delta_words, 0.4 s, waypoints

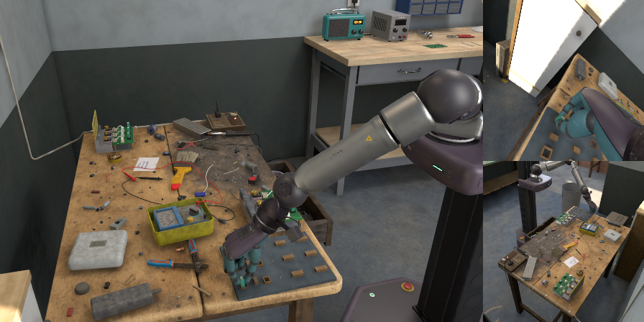R -4 681 740, 1 100 0, -97 1 -26, 0, tips 15 38 125, 16 58 125, 6 44 74, -10 40 65, -22 39 59. Base. Camera 714, 0 46 89, 100 1 0

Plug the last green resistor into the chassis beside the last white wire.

R right 0 open 1t501511497i501490497m500500495r500500496l502501496
